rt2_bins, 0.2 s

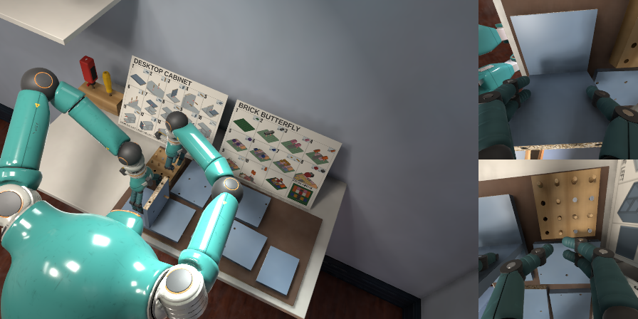R 509 58 108, -3 3 -100, 100 -3 -3, 13, tips 0 -16 145, 12 14 147, -12 15 146. L 344 57 107, 1 -24 -97, 99 -10 3, 87, tips 0 53 145, 12 -51 147, -12 -52 146. Base. Camera -193 -351 1284, 58 14 -80, 41 -90 13

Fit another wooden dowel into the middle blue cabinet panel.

0 129 131 117 122 124 133 229 128 128 128 128 128 128 128 128 128 128 128 128 128 128 128 79 128 128 128 128 128 128 128 128 128 128 128 128
